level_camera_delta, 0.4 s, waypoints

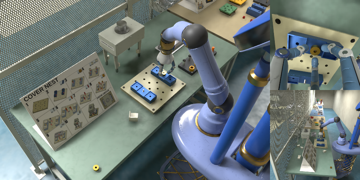R 166 1077 1050, 0 100 -1, 51 -1 -86, 35, tips 0 -26 146, 22 13 147, -22 12 146. Base. Camera 1146, 0 76 65, 100 0 0

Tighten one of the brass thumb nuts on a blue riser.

R500496500500398501501t500500500i500500500m500500500 B500500500
